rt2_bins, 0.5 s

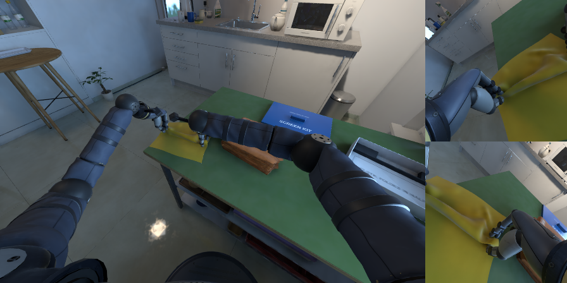R 600 112 16, 4 7 -100, 99 -15 3, 22, tips 15 14 125, 24 49 125, 7 54 126, -10 40 66, -21 39 60. L 638 312 22, 1 -7 -100, -98 20 -2, 0, tips 18 -33 123, 23 -46 124, 5 -41 122, -10 -42 56, -22 -42 51. Base. Camera 129 11 502, 68 10 -72, 14 -99 0

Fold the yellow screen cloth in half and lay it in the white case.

0 128 128 128 128 128 128 255 129 149 124 126 121 126 127 120 125 128 128 126 128 128 126 128 128 128 128 128 128 255 128 128 128 128 128 128 128 128 128 128 128 128 128 128 128 128 128 128
